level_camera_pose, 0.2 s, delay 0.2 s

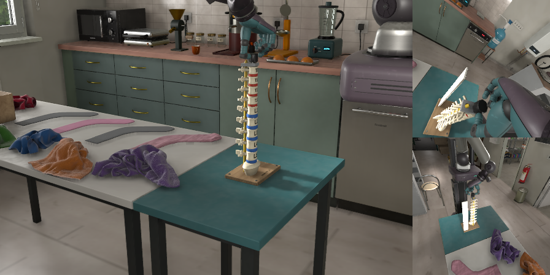R 133 207 1303, 0 100 0, 75 0 66, 19, tips 17 23 106, 17 71 107, 7 44 74, -10 40 66, -22 39 59. Base. Camera 561, 0 32 95, 100 1 0
R533552576500600500575500566019t500500500i500500500m500500500r500500500l500500500 B500500500

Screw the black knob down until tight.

R533552576500600500491500600019t499500500
